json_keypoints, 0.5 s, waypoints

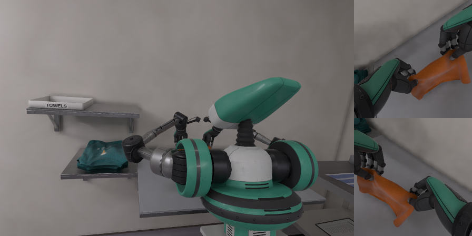R 581 -62 958, -17 20 -97, 98 8 -15, 2, tips 17 40 124, 24 58 126, 4 57 125, -12 49 120, -28 53 109. L 577 75 957, -16 -20 -97, -99 10 14, 3, tips 18 -42 123, 22 -60 125, 3 -58 125, -12 -53 120, -27 -55 109. Base. Camera -509 410 1354, 95 -24 -19, -22 -97 9
{"right": {"points": [601.2, -86.0, 1073.6, 570.2, -62.8, 959.4, 592.1, -61.0, 956.0], "thumb": [17.5, 40.5, 123.6], "index": [24.1, 58.0, 125.9], "middle": [4.1, 57.5, 125.5], "ring": [-12.3, 49.4, 119.8], "little": [-27.8, 52.6, 109.1]}, "left": {"points": [595.7, 98.5, 1073.3, 565.9, 75.7, 958.7, 588.0, 73.5, 955.6], "thumb": [17.8, -41.8, 122.8], "index": [22.5, -60.1, 125.3], "middle": [3.3, -58.5, 124.8], "ring": [-12.3, -53.2, 119.6], "little": [-27.1, -54.9, 109.4]}, "base": [0.0, 0.0, 0.000]}

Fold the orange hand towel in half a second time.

{"right": {"points": [594.3, -83.6, 1085.6, 545.4, -62.5, 977.6, 564.3, -60.3, 971.3], "thumb": [19.4, 71.4, 107.6], "index": [20.0, 38.5, 117.5], "middle": [4.1, 46.5, 120.5], "ring": [-12.2, 48.5, 119.4], "little": [-27.7, 52.6, 109.1]}, "left": {"points": [588.7, 96.3, 1085.4, 542.1, 75.1, 976.5, 561.0, 72.5, 970.7], "thumb": [19.6, -69.2, 108.5], "index": [20.2, -42.2, 118.3], "middle": [4.1, -50.2, 120.9], "ring": [-12.3, -53.0, 119.5]}, "base": [-0.1, 0.0, 0.000]}
